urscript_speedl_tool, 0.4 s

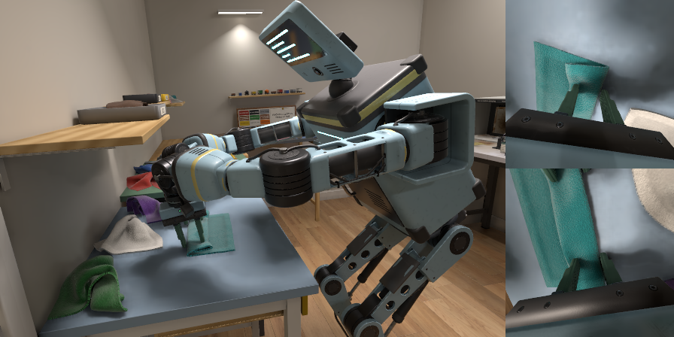R -210 380 868, 19 96 -19, -97 15 -19, 38. L -183 380 725, 13 98 14, -97 15 -19, 39. Base. Camera 1162, -1 25 97, 100 5 0

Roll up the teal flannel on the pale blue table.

speedl(in_tool([0.000, 0.000, 0.004, 0.00, 0.00, 0.00]), a=5) # right
rq_move(171) # right
speedl(in_tool([0.001, 0.001, 0.005, 0.00, 0.00, 0.00]), a=5) # left
rq_move(164) # left
set_base([0.000, 0.000, 0.000])
